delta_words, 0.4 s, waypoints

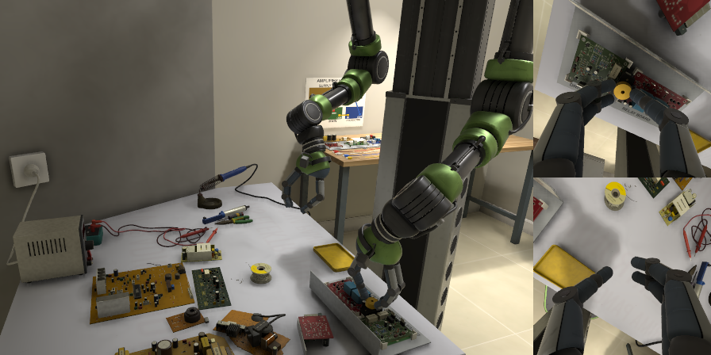R 90 408 1006, -34 91 -23, -88 -23 42, 25, tips 0 -22 145, 12 21 146, -12 21 147. L 227 485 711, 1 100 -1, -74 1 67, 20, tips 0 19 146, 12 -18 147, -12 -18 146. Base. Camera 543, 1 31 95, 100 -2 0

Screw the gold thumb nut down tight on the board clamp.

R right 0 open 1t500500500i500500500m500500500 L right 0 ccw 55 close 2t500499500i500500500m500500501 B500500500
